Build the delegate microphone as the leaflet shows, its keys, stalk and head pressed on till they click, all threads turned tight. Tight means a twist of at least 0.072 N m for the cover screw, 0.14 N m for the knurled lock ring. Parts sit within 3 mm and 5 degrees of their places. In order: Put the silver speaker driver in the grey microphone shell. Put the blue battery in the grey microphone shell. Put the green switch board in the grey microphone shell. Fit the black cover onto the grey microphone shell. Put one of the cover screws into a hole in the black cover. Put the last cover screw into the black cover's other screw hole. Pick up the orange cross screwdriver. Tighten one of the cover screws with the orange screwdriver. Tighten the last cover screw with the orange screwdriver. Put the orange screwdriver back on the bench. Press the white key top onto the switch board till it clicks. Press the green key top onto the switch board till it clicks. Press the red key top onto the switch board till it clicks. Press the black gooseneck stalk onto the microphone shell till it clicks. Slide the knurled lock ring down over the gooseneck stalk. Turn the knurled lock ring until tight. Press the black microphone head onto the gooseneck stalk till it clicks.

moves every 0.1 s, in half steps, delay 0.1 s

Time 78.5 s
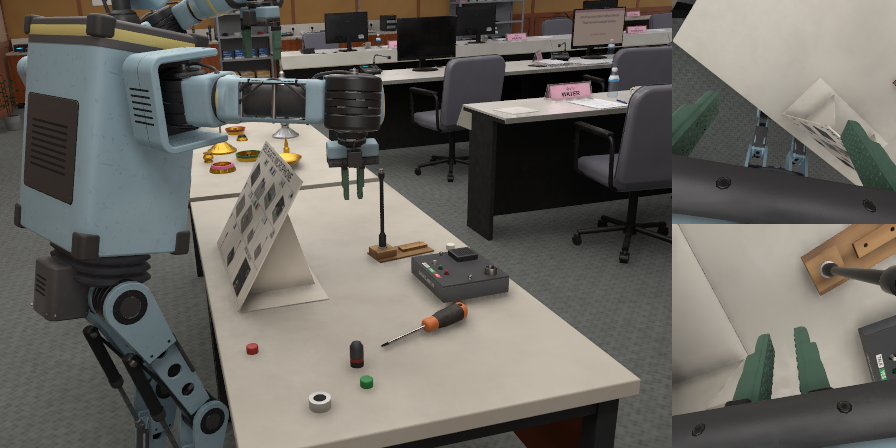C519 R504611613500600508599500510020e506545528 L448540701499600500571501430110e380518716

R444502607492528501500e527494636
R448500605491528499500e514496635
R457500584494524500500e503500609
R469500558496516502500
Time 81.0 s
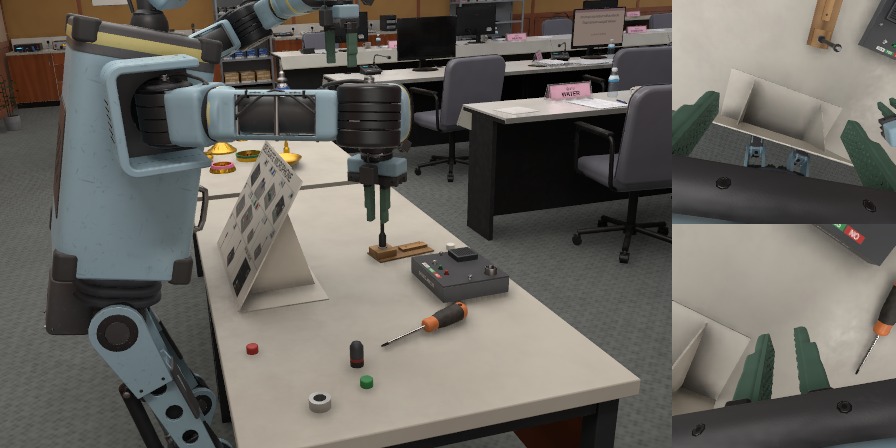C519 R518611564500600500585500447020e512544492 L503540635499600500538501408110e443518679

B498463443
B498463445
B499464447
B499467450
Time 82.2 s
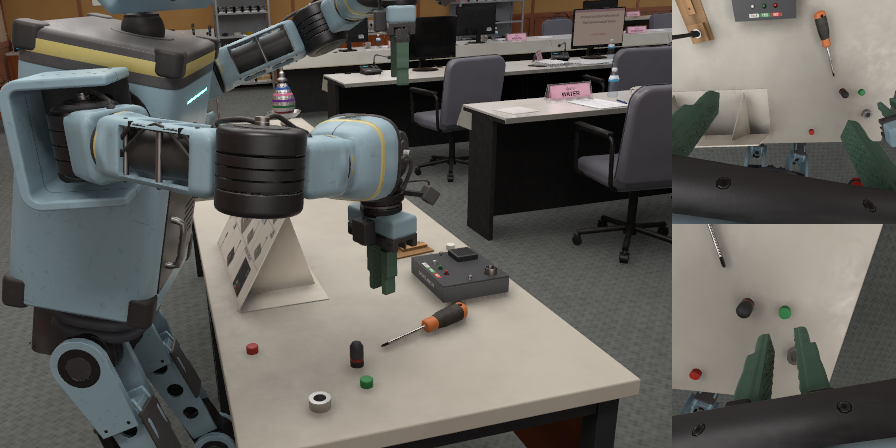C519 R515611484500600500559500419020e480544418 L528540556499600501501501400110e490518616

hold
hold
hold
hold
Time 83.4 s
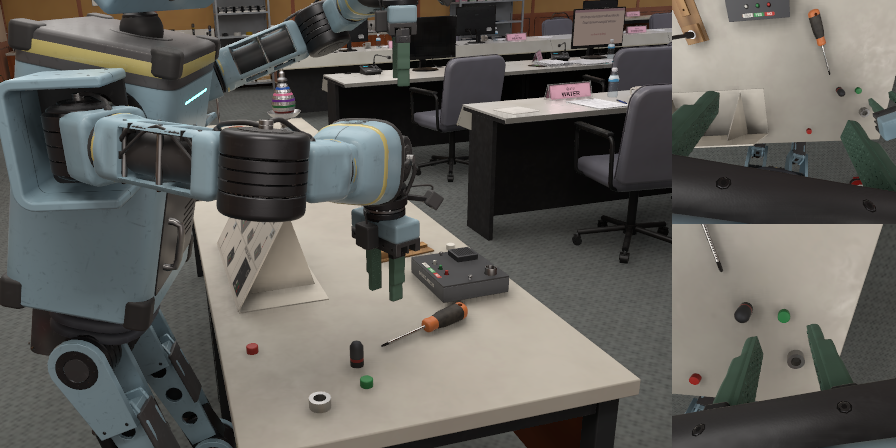C519 R517614487500600500558500418048e481545418 L528540553499600501499501400110e492518613

R553548593
R554548597e546528604
R555550599501502497500e540528609
R554548597e531532613
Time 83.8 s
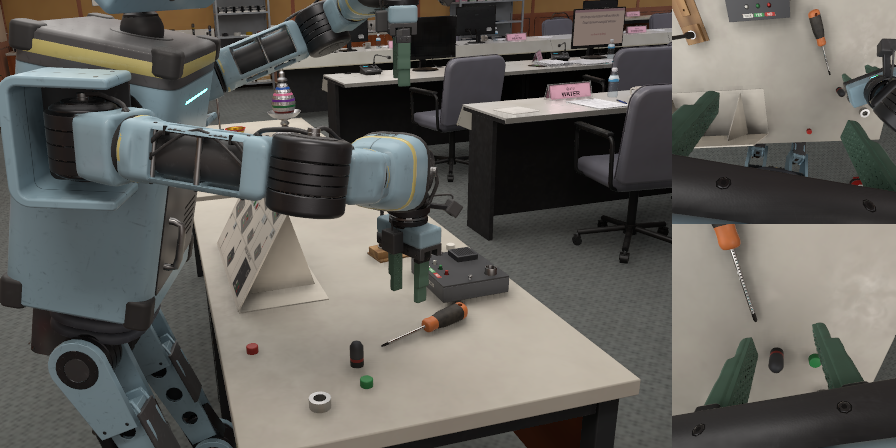C519 R528624507499600500558500418051e492552438 L528540554500600501500501400110e492518613

R553550593e521536615
R550542586e513532611
R536532563
R522520539
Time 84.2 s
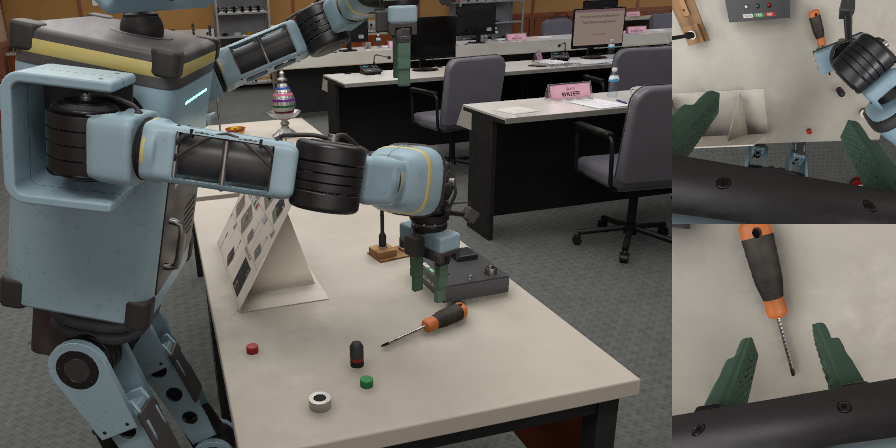C519 R539634526499600500557500418051e497558462 L528540554499600501500501400110e492518613

R513508516
hold
hold
hold
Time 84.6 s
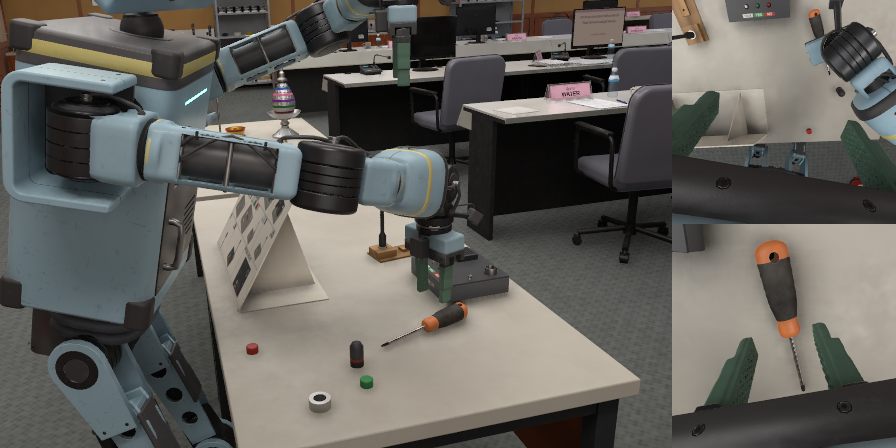C519 R541635529500600500557500418051e496561469 L528540554500600501499501400110e492518613

R502514499500502500500
R504530498
R502544499
R502550499499502498500
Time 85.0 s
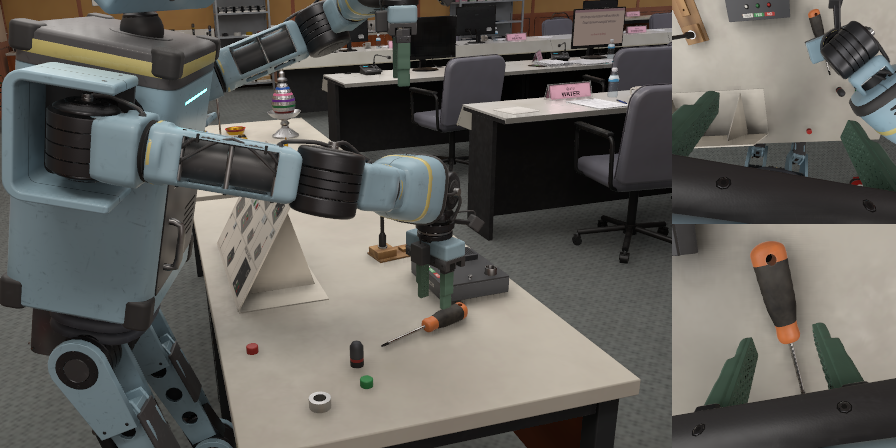C519 R541640529500600500556500417051e496563470 L528540554499600501499501400110e492518613

R502550499
R502544499
R500530500
R498520501
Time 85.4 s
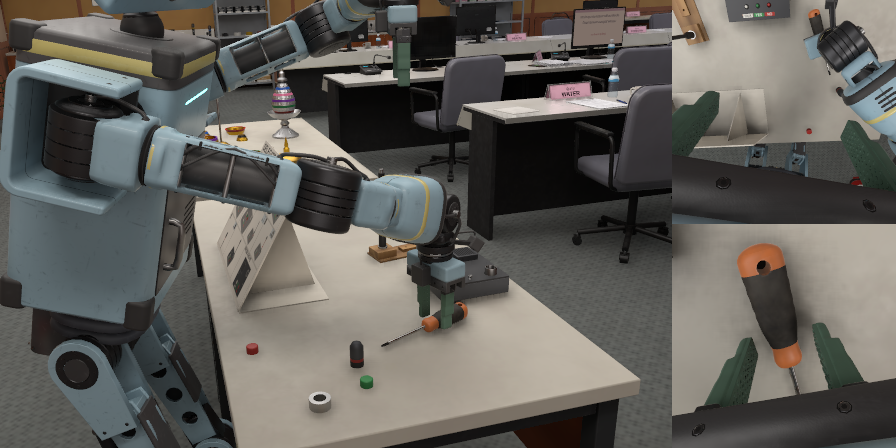C519 R542650529500600500555500417051e494569473 L528540554499600501500501400110e492518613

hold
hold
R502500499
hold
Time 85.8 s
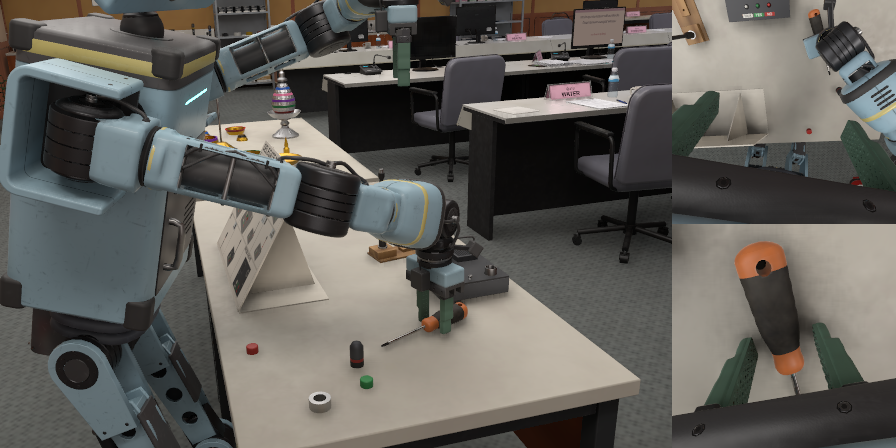C519 R542651529500600500555500417051e494570474 L528540554500600501499501400110e492518613

hold
R498500501500500500460 L500500500500500500460
R498500501500500500460 L500500500500500500460
R500500500500500500460 L500500500500500500460
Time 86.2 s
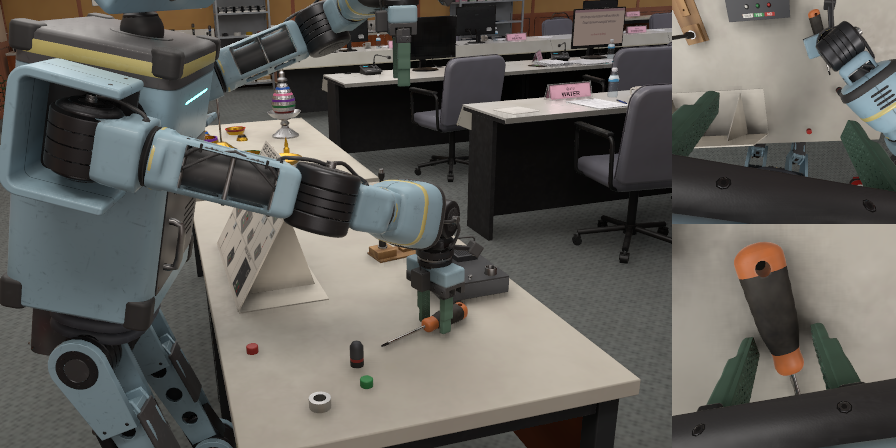C519 R542651529501600500555500417041e494570474 L528540554499600501499501400103e492518613

R502500499500500500466 L500500500500500500462
hold
R500500500
R500498500 L499502498500498500500
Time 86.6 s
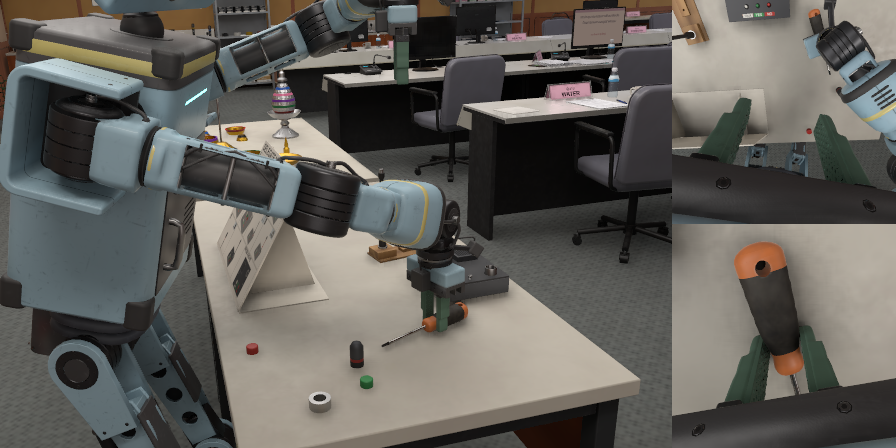C519 R542651529500600500555500417028e494570474 L528540554499600501499501400058e492518613

R500490500 L491508489500484500500e496492502
R499478498 L482518477500468500500e493482503
R495462498504494494500e509470464 L469530461500446500500e486464502
R486450497510486487500e511462437 L459544447498428501500e485460495
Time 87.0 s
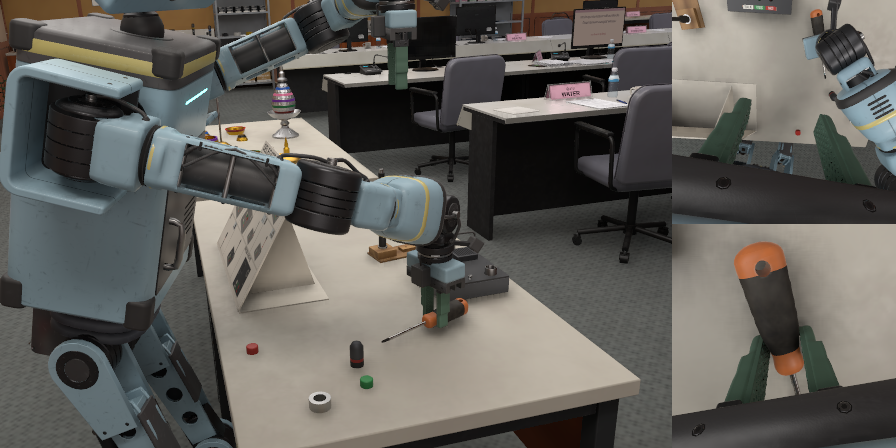C519 R542648529501600500556500417028e494569473 L526543550500600501516501401058e491516613

R480448493518478480500 L457542446498426501500e491472489
R470456490524470475500 L461540451500432500500
R464458491531464470500 L464538454500432500500
R456448492540458466500 L459542447498426501500
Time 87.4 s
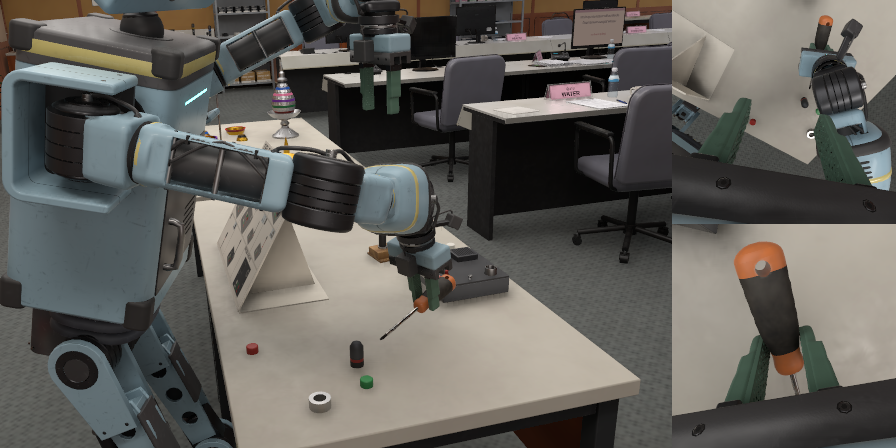C519 R537638527517597516570500429028e495562455 L517552539500600501564501423058e489511611

R445440492549452465500 L453548442498418501500
R438434491554448467500 L451550438500412500500e501488459
R441436492554450474500e439496393 L455546443500418500500e501490459
R452450494543462483500e456482427 L465536456498436501500e504504468
